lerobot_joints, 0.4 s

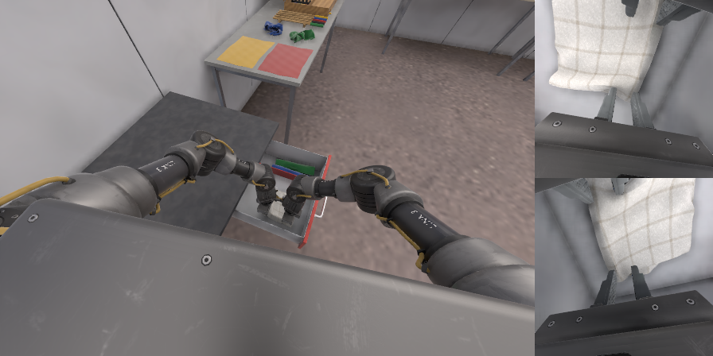R joints 56 -3 -122 65 -49 -22 80, 403 -33 675, 5 -1 -100, 98 -17 5, 27. L joints 59 4 -123 68 -45 -20 57, 423 81 675, 5 -1 -100, -98 17 -5, 27. Torso joints 844. Base. Head 12 60. Camera 115 14 1523, 49 10 -87, 21 -98 0
{"right_j1.pos": 56.5, "right_j2.pos": -2.8, "right_j3.pos": -121.5, "right_j4.pos": 65.0, "right_j5.pos": -49.4, "right_j6.pos": -21.8, "right_j7.pos": 80.1, "right_grip.pos": 24, "left_j1.pos": 58.5, "left_j2.pos": 3.7, "left_j3.pos": -122.9, "left_j4.pos": 68.3, "left_j5.pos": -45.2, "left_j6.pos": -20.0, "left_j7.pos": 57.0, "left_grip.pos": 24, "t1.pos": 844.0, "forward.pos": 0.0, "left.pos": 0.0, "turn_left.pos": 0.0, "pan.pos": 12.0, "tilt.pos": 60.0}

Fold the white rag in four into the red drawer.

{"right_j1.pos": 56.8, "right_j2.pos": -2.7, "right_j3.pos": -120.5, "right_j4.pos": 64.9, "right_j5.pos": -50.9, "right_j6.pos": -19.0, "right_j7.pos": 79.8, "right_grip.pos": 27, "left_j1.pos": 58.9, "left_j2.pos": 3.6, "left_j3.pos": -122.2, "left_j4.pos": 68.1, "left_j5.pos": -47.4, "left_j6.pos": -17.5, "left_j7.pos": 57.2, "left_grip.pos": 28, "t1.pos": 844.0, "forward.pos": 0.0, "left.pos": 0.0, "turn_left.pos": 0.0, "pan.pos": 12.0, "tilt.pos": 60.0}
